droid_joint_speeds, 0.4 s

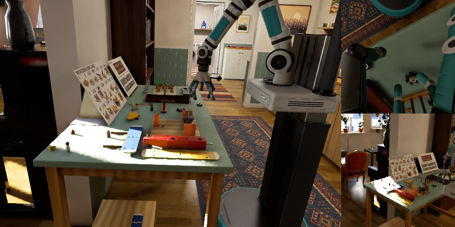R joints 31 16 131 1 33 -41, 395 -196 95, 0 1 -100, 99 15 1, 80, tips 0 -48 147, 113 -37 129, 28 39 147, -28 38 147, -112 -36 129. Torso joints 709. Base. Camera 591 1127 455, -2 -94 -34, -100 0 4

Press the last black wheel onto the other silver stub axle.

[0.48, 0.18, -0.13, 0.00, -0.06, 0.77, 0.50, 0.000, 0.000, 0.000, 0.000, 0.000, 0.000, 0.000, 0.000, 0.000, 0.000, 0.000, 0.000, 0.000, 0.000, 0.000, 0.000, 0.000, 0.000, 0.000]
